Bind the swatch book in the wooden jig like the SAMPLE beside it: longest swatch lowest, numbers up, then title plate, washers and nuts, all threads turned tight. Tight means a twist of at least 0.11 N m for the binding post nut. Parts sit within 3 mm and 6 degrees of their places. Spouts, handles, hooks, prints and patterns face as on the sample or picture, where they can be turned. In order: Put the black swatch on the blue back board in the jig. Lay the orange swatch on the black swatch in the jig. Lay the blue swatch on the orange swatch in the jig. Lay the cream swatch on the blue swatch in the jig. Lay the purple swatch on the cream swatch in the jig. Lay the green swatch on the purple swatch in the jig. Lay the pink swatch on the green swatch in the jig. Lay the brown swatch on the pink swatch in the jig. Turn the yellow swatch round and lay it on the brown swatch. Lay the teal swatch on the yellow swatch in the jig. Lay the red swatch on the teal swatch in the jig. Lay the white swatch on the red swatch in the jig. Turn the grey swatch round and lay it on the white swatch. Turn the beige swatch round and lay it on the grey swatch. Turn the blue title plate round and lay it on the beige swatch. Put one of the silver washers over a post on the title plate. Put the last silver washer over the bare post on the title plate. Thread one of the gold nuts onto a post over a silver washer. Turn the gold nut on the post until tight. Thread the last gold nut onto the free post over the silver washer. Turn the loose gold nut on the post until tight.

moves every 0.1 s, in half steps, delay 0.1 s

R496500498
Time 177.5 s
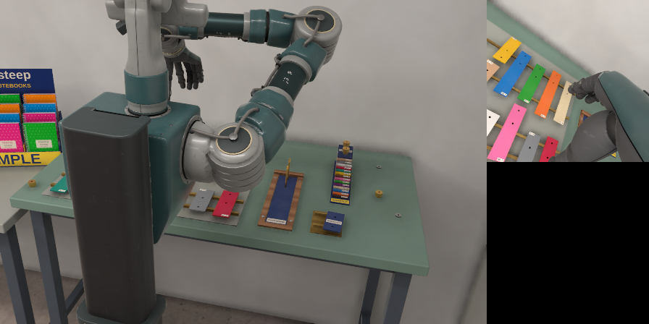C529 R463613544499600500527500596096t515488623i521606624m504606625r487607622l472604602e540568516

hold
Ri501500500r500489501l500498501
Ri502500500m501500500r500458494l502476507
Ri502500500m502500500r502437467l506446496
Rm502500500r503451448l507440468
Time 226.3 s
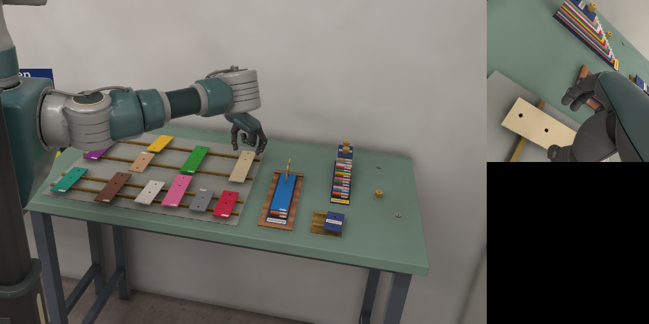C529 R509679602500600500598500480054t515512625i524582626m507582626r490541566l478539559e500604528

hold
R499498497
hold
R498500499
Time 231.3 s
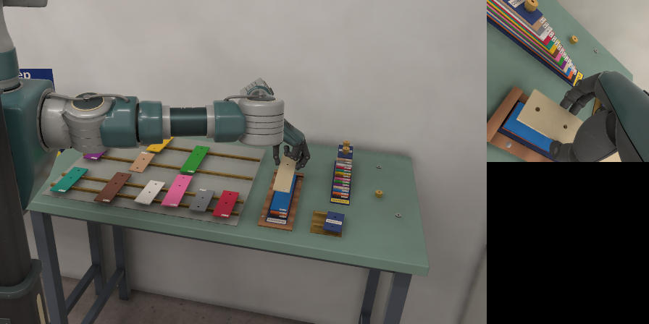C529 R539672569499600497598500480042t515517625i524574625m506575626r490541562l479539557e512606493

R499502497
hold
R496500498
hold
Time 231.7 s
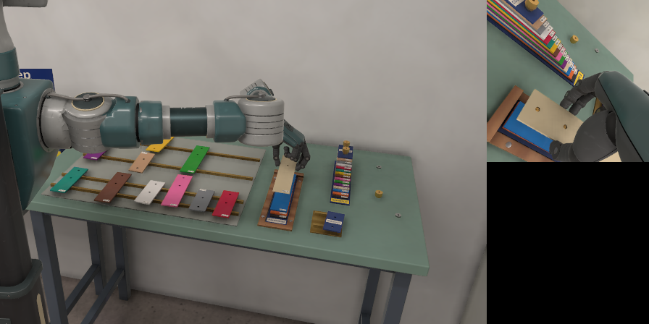C529 R539673569499600497598500480042t515517625i524574625m506575626r490541562l479539557e512606493

hold
R499500497
R499504497500502500500
R499506497
R496506498
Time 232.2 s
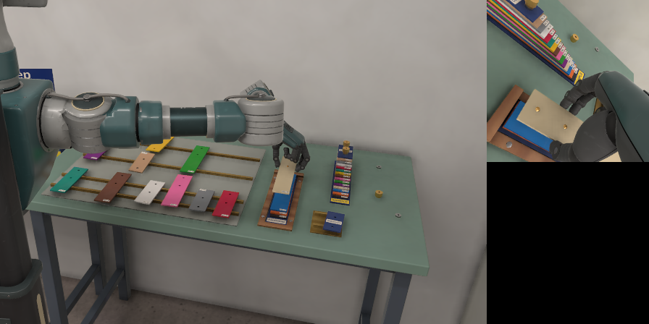C529 R539674569499600496598500479042t515517625i524574625m506575626r490541562l479539557e512606493

hold
R497502497
R499502497
hold
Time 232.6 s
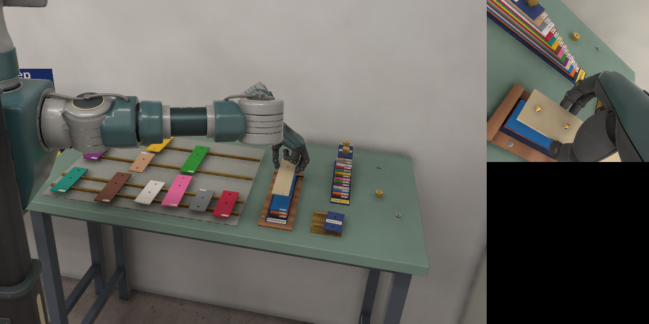C529 R539675569499600497598500479042t515517625i524574625m506575626r490541562l479539557e512607494

R498502499
R496504498t499503499l500500499
R497506497
R499508497
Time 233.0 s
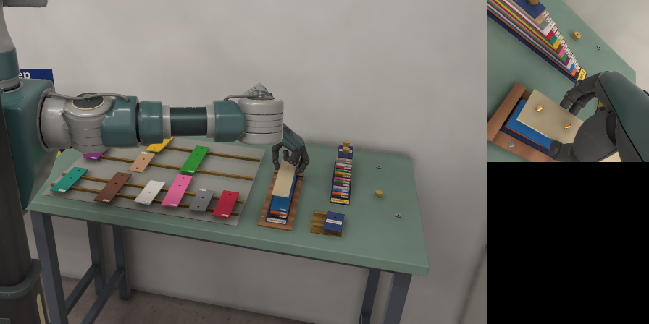C529 R539677569499600497598500479042t514517624i524574625m506575626r490540562l479539556e512607494

R499512497
R498516499
R496516498
R496516498
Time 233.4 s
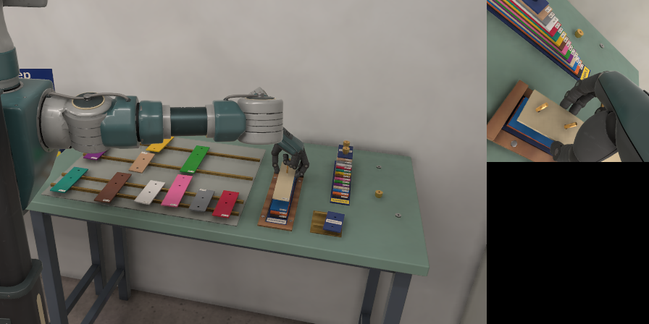C529 R539680569499600496598500479042t514517624i524574625m506575626r490540562l479539556e512607495

R499516497
R499516497
R498516499t501503500e499496508
R498516499e499496508
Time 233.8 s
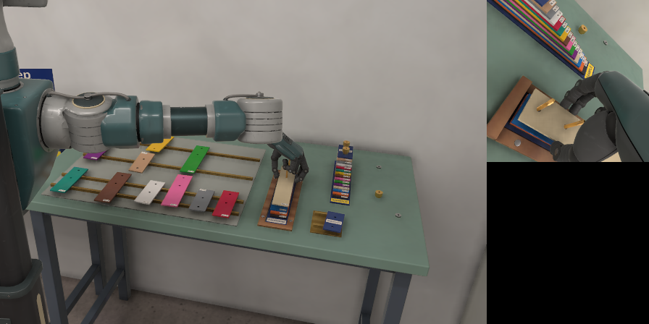C529 R539684569499600497598500479042t514517624i524574625m506575626r490540562l479539556e512607496

R496514498e499500506
R497510497t501503500e500502504
R498504499t500501500i500499500m500499500e501500503
Rt500499500i500501500m500501500e499500502
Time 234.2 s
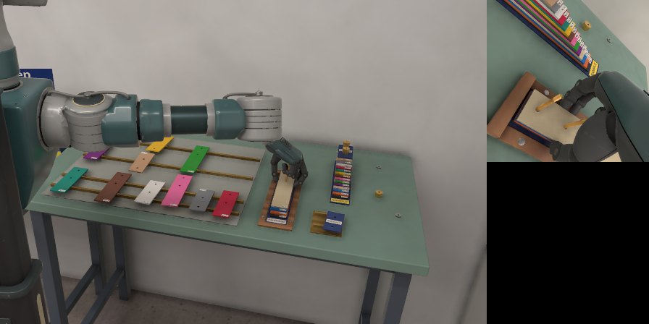C529 R539687569499600497598500479043t514517624i524574625m506574626r490540562l479539556e512607497

Ri500502500m500502500
Rt500498500i500502500m500503500
Rt500497500i500503500m500503500
Rt500496500i500505500m500505500r500500501l500500501
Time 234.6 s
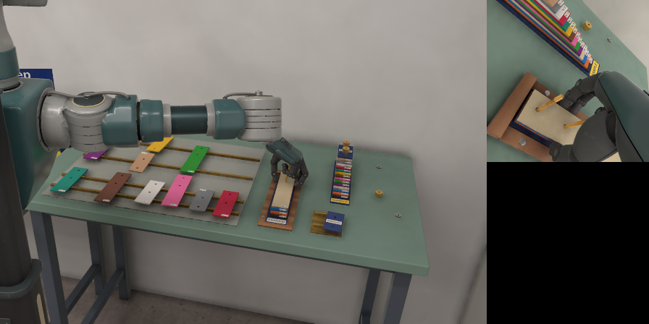C529 R539687569499600497598500479047t514515624i524577626m506578626r490540562l479539556e512607497

Rt500498500r500500502l500500502
hold
Rt501500500r500500502l500500502
Rr500500502
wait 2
